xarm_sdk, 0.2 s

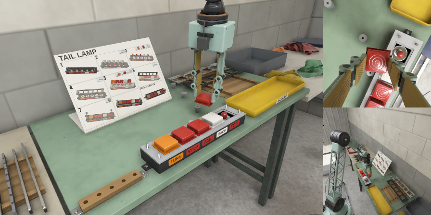R 604 -114 118, 3 -6 -100, -90 43 -5, 53. Base. Camera 606 619 444, 19 -86 -46, -98 -19 -5
arm.set_servo_cartesian([604.0, -113.6, 117.6, -177.0, -2.1, -115.6])
arm.set_gripper_position(256)
base.move(0.0, 0.0, 0.0)

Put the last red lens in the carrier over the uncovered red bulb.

arm.set_servo_cartesian([564.7, -107.1, 113.6, -176.9, -3.1, -124.6])
arm.set_gripper_position(238)
base.move(0.0, 0.1, 0.0)
